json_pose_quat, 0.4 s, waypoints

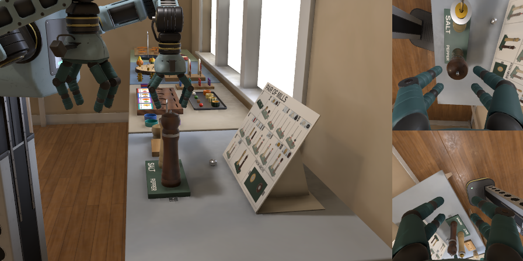R 314 -361 342, 0 0 -100, -98 21 0, 48, tips 18 -32 131, 19 32 131, -19 32 131, -19 -32 131. L 421 -29 263, 0 0 -100, 95 30 0, 54, tips 19 35 130, 19 -35 131, -19 -35 131, -19 35 131. Base. Camera 606 -1130 542, -10 95 -31, 99 11 1
{"right": {"position": [0.314, -0.361, 0.342], "rotation": [0.001, -0.627, 0.779, 0.001], "gripper": 0.048, "thumb": [0.018, -0.032, 0.131], "index": [0.019, 0.032, 0.131], "middle": [-0.019, 0.032, 0.131], "ring": [-0.019, -0.032, 0.131]}, "left": {"position": [0.421, -0.029, 0.263], "rotation": [0.001, 0.591, 0.807, -0.001], "gripper": 0.054, "thumb": [0.019, 0.035, 0.130], "index": [0.019, -0.035, 0.131], "middle": [-0.019, -0.035, 0.131], "ring": [-0.019, 0.035, 0.131]}, "base": [0.000, 0.000, 0.000]}

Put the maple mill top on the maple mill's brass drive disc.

{"left": {"position": [0.420, -0.025, 0.264], "gripper": 0.057, "thumb": [0.019, 0.037, 0.130], "index": [0.019, -0.037, 0.131], "middle": [-0.019, -0.037, 0.131], "ring": [-0.019, 0.037, 0.131]}}
